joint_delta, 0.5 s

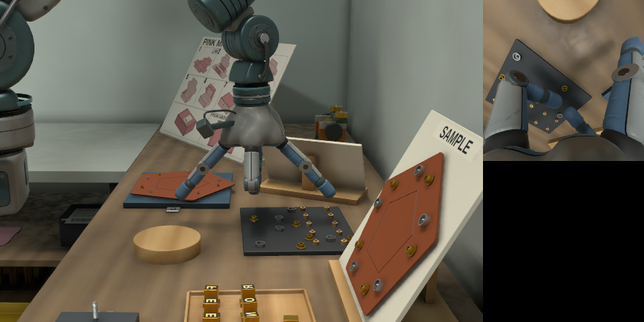R joints 69 -72 34 107 2 37 -58, 511 -143 45, 3 -2 -100, 50 87 0, 13, tips 0 -16 126, 121 0 141, 0 16 125, -121 0 141. Torso joints 579. Base. Camera 81 -976 358, 42 87 -26, 90 -44 0

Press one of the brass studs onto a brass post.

R498501522503500475503499t500501501i502500497m500500503r496500497 B500500500
